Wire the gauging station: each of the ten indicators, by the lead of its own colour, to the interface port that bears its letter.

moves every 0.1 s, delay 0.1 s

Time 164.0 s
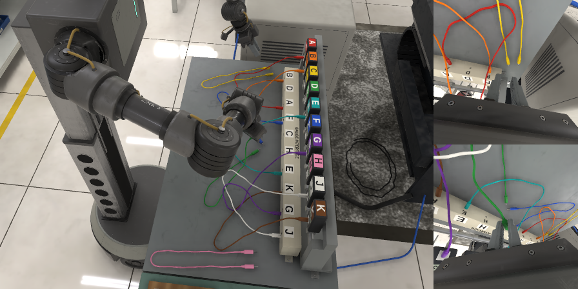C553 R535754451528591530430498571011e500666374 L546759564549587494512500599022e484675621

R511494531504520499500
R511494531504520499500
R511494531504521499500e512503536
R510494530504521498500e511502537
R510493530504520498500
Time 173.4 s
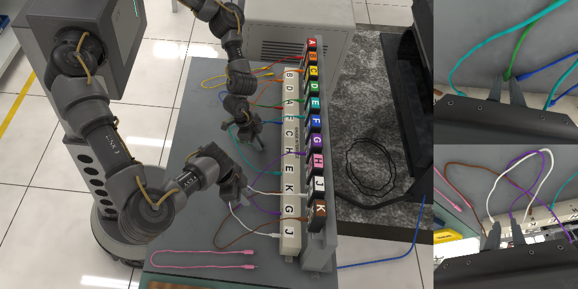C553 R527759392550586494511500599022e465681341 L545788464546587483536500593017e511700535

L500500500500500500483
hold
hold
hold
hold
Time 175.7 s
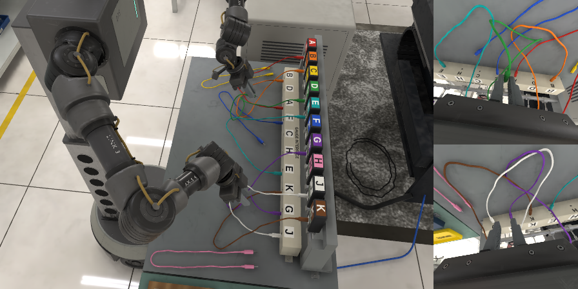C553 R527759392550586494511500599022e465681341 L537757502548587488524500597011e519678567

L513495561500494500500
L514497561500494500500
L516501558500494500500
L522517543500495500500
L527535525
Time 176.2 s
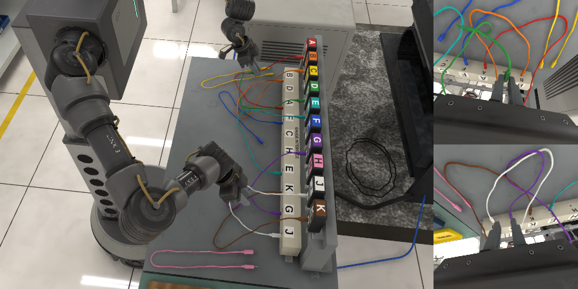C553 R527759392550586494511500599022e466680341 L544756533548587494513500599011e508675595

L530549509e493523497
L530551499e501523484
L527545485500500500500e508523472
L523535476
L518521476
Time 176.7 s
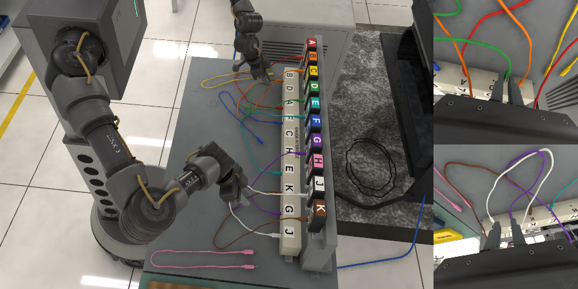C553 R527759392550586494511500599022e465680341 L558778535548588495511500599011e505685594

L514511482
L510503489
hold
L502500498
hold
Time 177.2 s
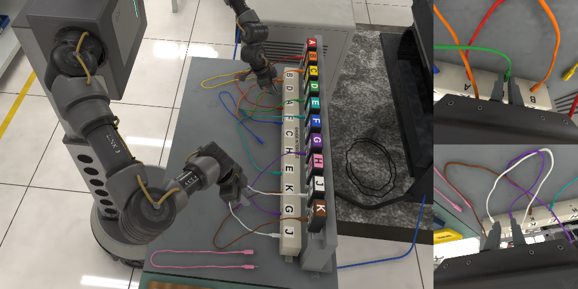C553 R527759392550586494511500599022e466680341 L563782529548588495511500599011e508689585

L500500499
R500500500
hold
hold
L505500499
L511499498500500499500
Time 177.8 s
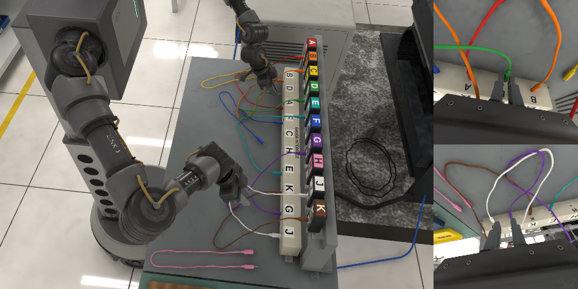C553 R527759392550586494511500599022e466680341 L563782528548588495511500599011e508689584

L516499497
L517499498
L517499498
L518498498
L516498498
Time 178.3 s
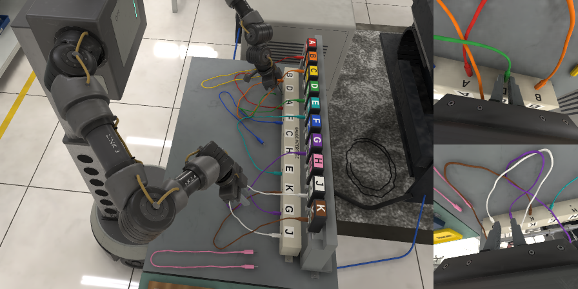C553 R526759392550586494511500599022e466680341 L568782528547588495512499599011e510689581

hold
hold
hold
hold
L505498499
L501498500499499497511e500497504
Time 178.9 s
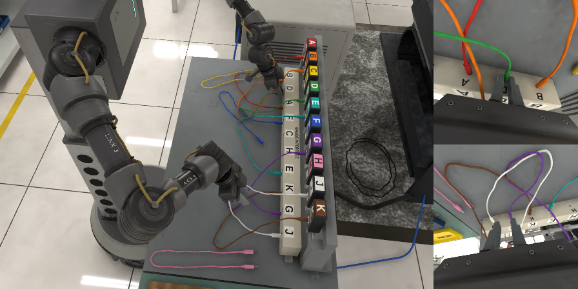C553 R526759392550586494511500599022e466680341 L569782528546588495512499599011e510689580

L500498499e500497504
L500498499
hold
hold
hold
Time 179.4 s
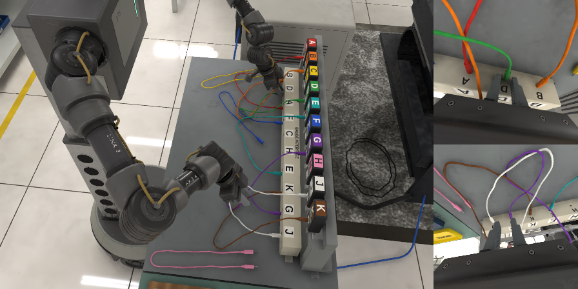C553 R527759392550586494512500599022e466680341 L569781527549587495511500599022e511688581

hold
hold
hold
hold
L499500501
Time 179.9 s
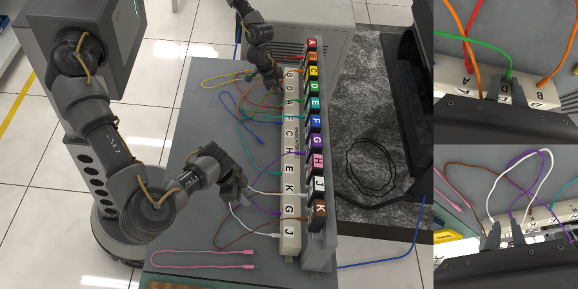C553 R527759392550586494511500599022e466680341 L569781527549587495511500599022e510689581

hold
hold
hold
R498502493500499500500 L496494501
R495504485500498500500 L491486501
R490507473500497500500 L482475502
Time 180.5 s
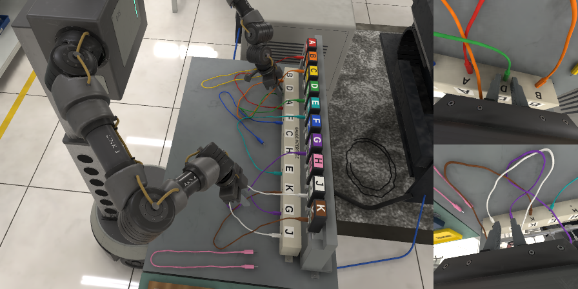C553 R527759392550586494511500599022e465680341 L569781528549587495511500599022e510688582

R487509464500496500500 L473468502
R484512456500496500500 L464466504
R484512454500495500500 L459469504e495486520
R484512455500495499500 L457474505500500499500e495488517
R486511459500495499500 L460477505
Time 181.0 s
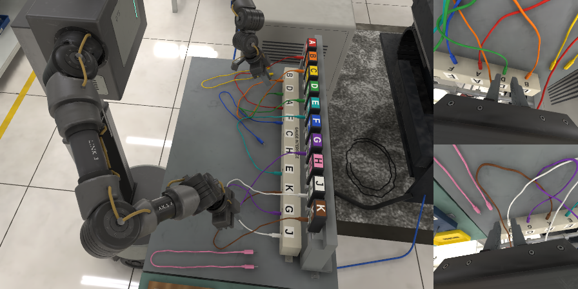C553 R520765372550587497504501600022e449677331 L553766529549587494511500599022e508683591

R490508469 L468483504
R494505480500498500500 L478488503
R497503490 L488494502
R498502495 L496498501
hold
